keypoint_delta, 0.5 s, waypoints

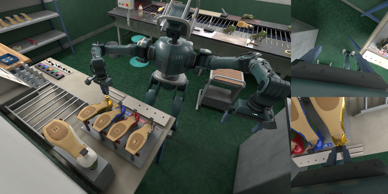R -236 628 633, 0 100 0, -85 0 53, 19. L 401 493 317, 0 100 0, -94 0 35, 110. Base. Camera 1620, 2 72 69, 100 -3 0

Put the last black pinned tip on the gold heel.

R501524499483501510515501490 L500500500 B500500500
